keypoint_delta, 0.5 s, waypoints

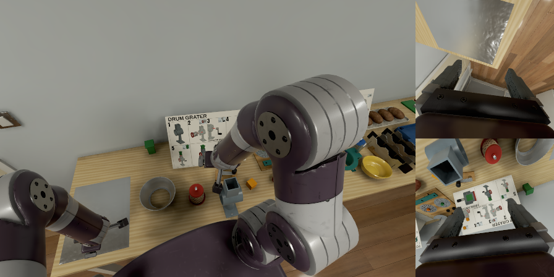R 27 590 367, -11 89 44, -99 -9 -7, 94. L -410 734 150, -48 87 10, 20 22 -96, 94. Base. Camera 933, 0 78 63, 100 0 0

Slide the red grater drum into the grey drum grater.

R480546493461443587544541444 L483543533477499641599432604 B500500500
